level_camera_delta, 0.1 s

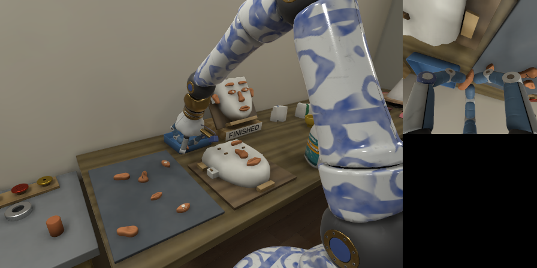R -53 363 684, -22 90 37, -91 -5 -42, 15, tips 0 -17 132, 13 8 132, -13 8 132. Base. Camera 431, 1 42 91, 100 -1 0

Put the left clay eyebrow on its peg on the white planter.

R533491500485540508485t500504498i498497499m501496498 B500500500
